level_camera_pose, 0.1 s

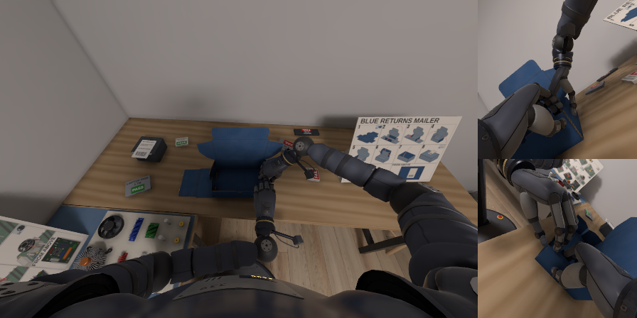R 135 622 354, 0 100 1, -97 0 -23, 2, tips 19 51 120, 23 70 128, 3 66 126, -13 62 125, -27 60 110. L 115 587 295, 7 65 76, -6 76 -64, 21, tips 15 -29 125, 21 -65 126, 4 -64 125, -13 -65 122, -28 -67 110. Base. Head -1 52. Camera 665, 0 79 61, 100 0 0
R534655339500600501403500477002t500500500i500500500m500500500r500500500l500500500 L529647324507565576494576436021t500500500i500500500m500500500r500500500l500500500 B500500500 E500500

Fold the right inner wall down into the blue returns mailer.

R534657338501600500403501477000t497528480i500488498m501493498r502490497l499500500 L529649325507565576494576436018t500499500i500501500m501500500r500500499
